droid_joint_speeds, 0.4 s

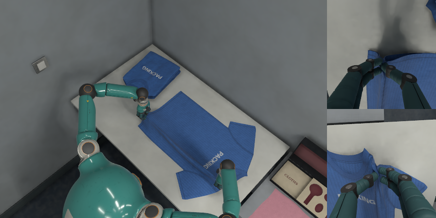R joints 111 84 -88 103 100 -78 -137, 506 -316 86, 0 -1 -100, -100 1 0, 0, tips 0 -15 145, 12 1 147, -12 3 146. L joints 117 82 -96 102 -79 75 43, 515 303 87, 0 0 -100, 100 0 0, 0, tips 0 7 145, 12 -6 146, -12 -6 146. Torso joints 393. Base. Camera -171 -560 1801, 39 40 -83, 71 -71 0

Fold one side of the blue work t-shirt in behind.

[0.03, 0.01, 0.03, 0.00, 0.03, -0.05, -0.01, 1.00, 0.000, 0.000, 0.000, 0.000, 0.000, 0.000, 0.000, 0.000, 0.000, 0.03, 0.02, 0.02, 0.01, 0.02, 0.05, 0.00, 1.00, 0.000, 0.000, 0.000, 0.000, 0.000, 0.000, 0.000, 0.000, 0.000, 0.000, 0.000, 0.000, 0.000]
